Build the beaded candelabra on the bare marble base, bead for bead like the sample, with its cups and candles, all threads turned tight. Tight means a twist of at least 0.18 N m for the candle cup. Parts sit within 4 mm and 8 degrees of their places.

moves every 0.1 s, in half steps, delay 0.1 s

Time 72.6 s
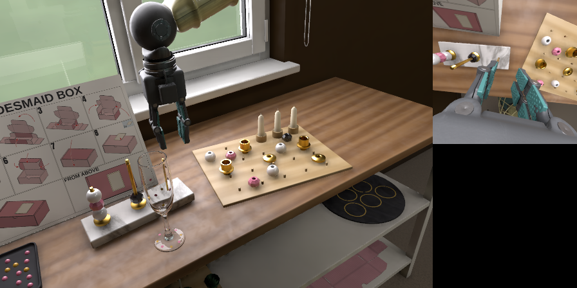C531 R467588413499600500594500533040e569495462

R566524539500536498500
R566524539500536498500
R566522539500536498500
R568522540500536500500
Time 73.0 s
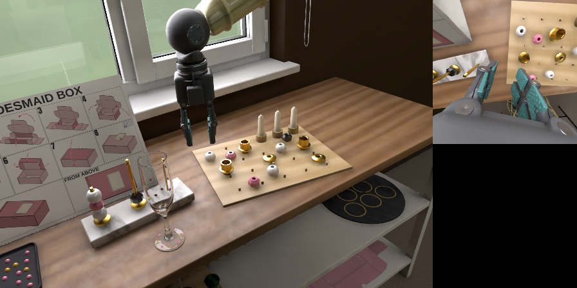C531 R482593422500600500600500506040e583495468

R566522541500536500500
R566524539502534498500
R566524539502536498500
R566522539500536500500e567514518
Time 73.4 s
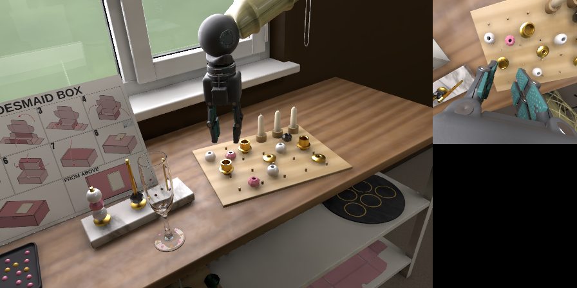C531 R497598431500600500598500479040e598496473

R566522541500536500500e574516519
R566524539500536498500e569516516
R566524539500536498500
R566522539500536500500
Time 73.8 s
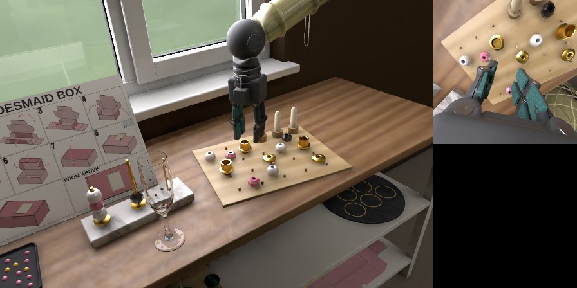C531 R513604441500600500586500450040e617500477

R566522539502532500500
R568526539500520498500
R566530539500508498500
R549528528
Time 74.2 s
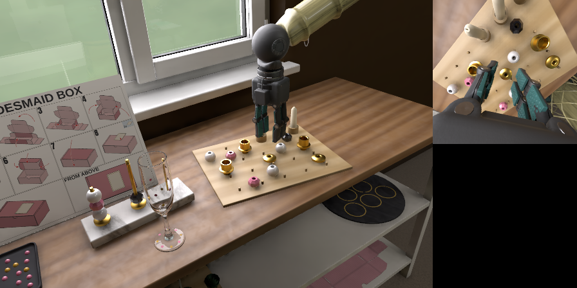C531 R526609449500600500577500436040e630502478

R532524518
R514514507
hold
hold
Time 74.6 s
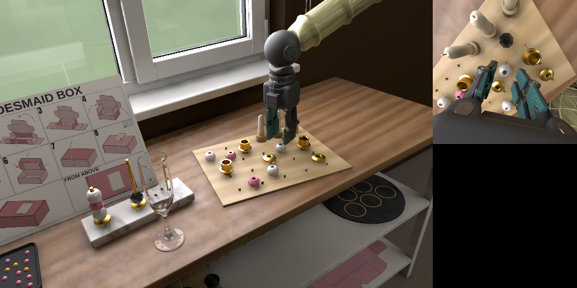C531 R532614452500600500577500436040e637505478

hold
hold
R500522498
R500542498
R500544498e487526505
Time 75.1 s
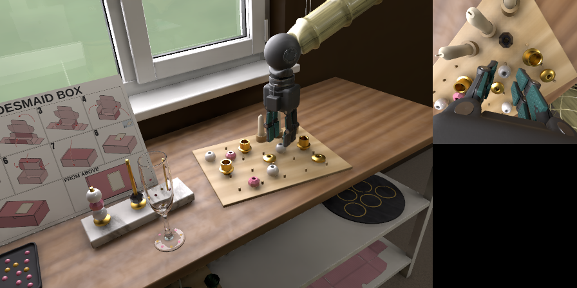C531 R532618452500600500577500436040e636507479

R500534498e497520505
R502518498
R500504500
hold
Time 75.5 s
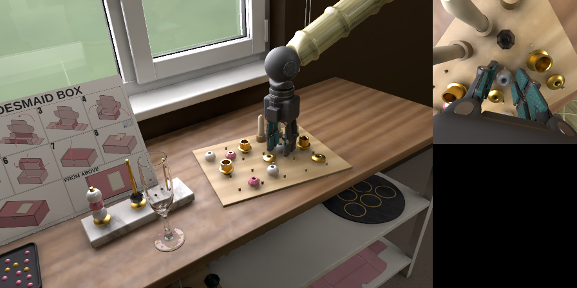C531 R532623452500600500577500436040e634510479

R500500498500500500475
hold
hold
hold
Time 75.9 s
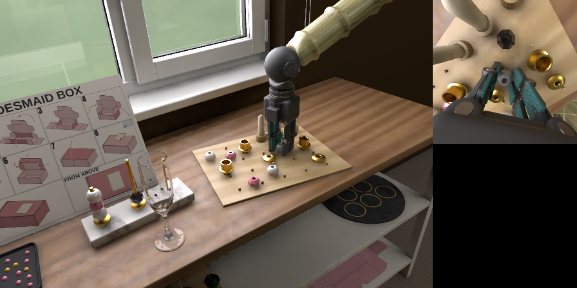C531 R532623452500600500577500436027e634510479

hold
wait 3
R495478497
R488458492
R471452482500496500500
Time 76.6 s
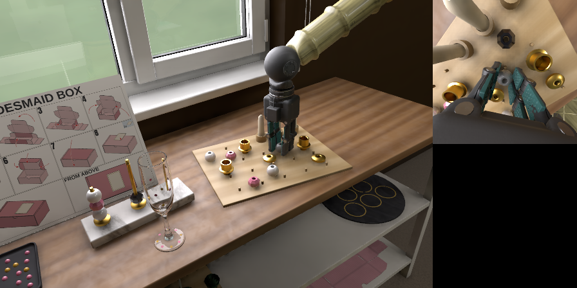C531 R532621452500600500577500436027e635509479

R453458471500490500500
R442466468500480500500
R441472466500470500500
R443474465500466500500
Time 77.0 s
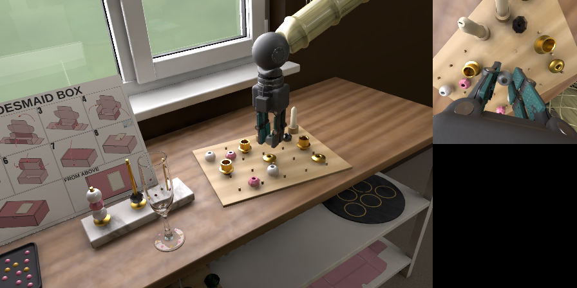C531 R523612446500600500582500443027e626504478

R441474466500464500500
R441476466500464502500
R441476466500464502500
R443476465500464500500e443496490
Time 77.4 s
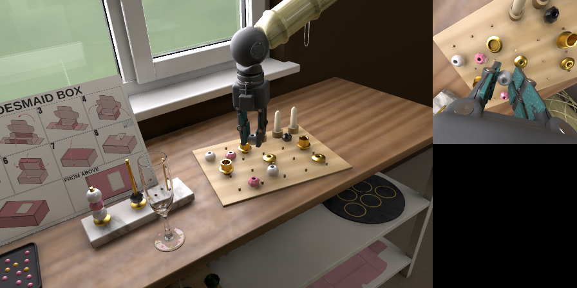C531 R510607439500600500594500467027e613500476

R443476465500464500500
R441476466500464500500
R441476466500464500500
R443476465498466502500
